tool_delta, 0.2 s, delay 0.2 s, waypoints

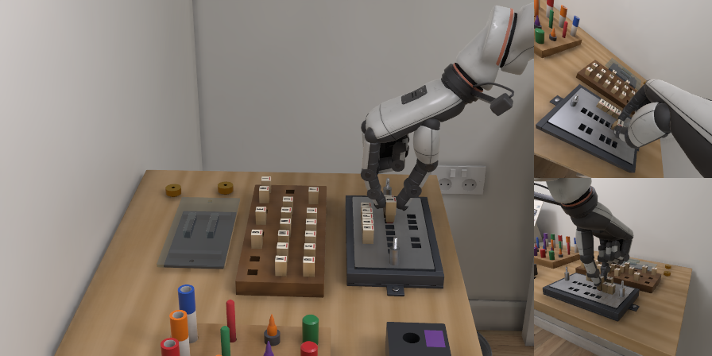R 183 575 1089, -6 100 2, -99 -7 11, 1, tips 21 51 176, 23 83 178, 10 64 90, -15 61 79, -31 60 72. Base. Camera 642, -1 44 90, 100 2 0

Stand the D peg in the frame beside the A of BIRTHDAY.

R500500506501500499499t501511497i501490497m500500500r500501500l501499501 B500500500
